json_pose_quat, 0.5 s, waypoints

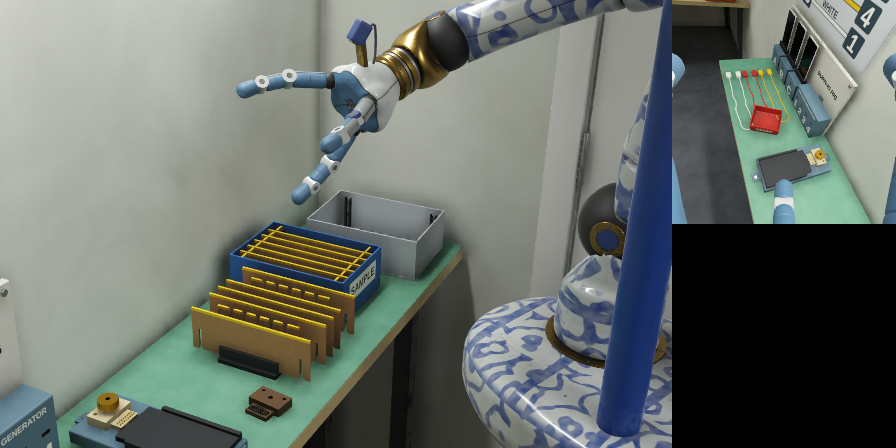R 272 375 420, 3 95 -32, 94 -13 -30, 142, tips 0 -82 147, 71 41 147, -71 41 147. Base. Camera -520 1029 808, 67 -61 -43, -67 -74 2
{"arm": {"position": [0.272, 0.375, 0.420], "rotation": [0.468, -0.667, -0.462, -0.349], "gripper": 0.142, "thumb": [0.000, -0.082, 0.147], "index": [0.071, 0.041, 0.147], "middle": [-0.071, 0.041, 0.147]}, "base": [0.000, 0.000, 0.000]}

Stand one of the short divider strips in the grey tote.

{"arm": {"position": [0.286, 0.368, 0.403], "rotation": [0.460, -0.687, -0.452, -0.335], "gripper": 0.128, "thumb": [0.000, -0.070, 0.147], "index": [0.061, 0.035, 0.147], "middle": [-0.061, 0.035, 0.147]}}
